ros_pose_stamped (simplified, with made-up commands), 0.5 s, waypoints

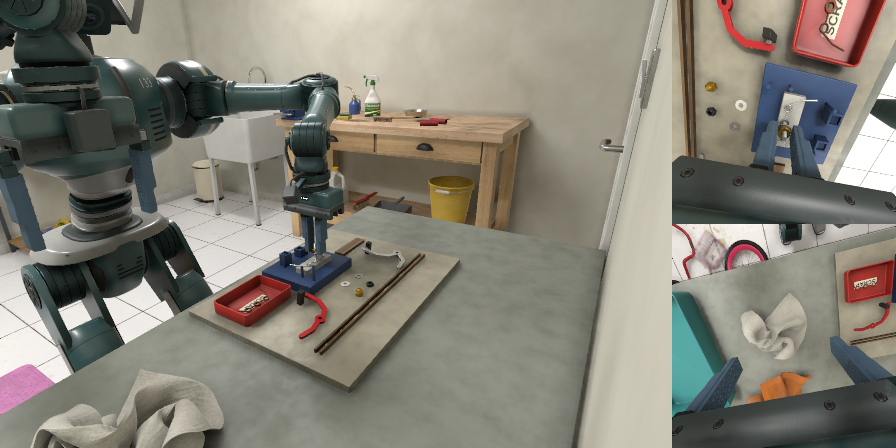R 476 -250 266, 0 0 -100, 0 100 0, 110. L 473 133 77, -1 0 -100, -100 1 1, 17. Base. Camera 922 -444 413, -53 77 -37, 83 56 -3
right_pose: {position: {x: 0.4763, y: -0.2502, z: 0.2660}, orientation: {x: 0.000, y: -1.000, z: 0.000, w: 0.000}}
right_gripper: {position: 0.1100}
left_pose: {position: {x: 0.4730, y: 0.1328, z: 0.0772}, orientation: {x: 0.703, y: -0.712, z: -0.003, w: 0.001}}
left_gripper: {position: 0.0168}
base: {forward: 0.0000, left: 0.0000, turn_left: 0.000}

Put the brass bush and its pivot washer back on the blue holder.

left_pose: {position: {x: 0.4731, y: 0.1327, z: 0.0650}, orientation: {x: 0.703, y: -0.711, z: -0.003, w: 0.001}}
left_gripper: {position: 0.0092}
base: {forward: -0.0002, left: 0.0001, turn_left: 0.000}
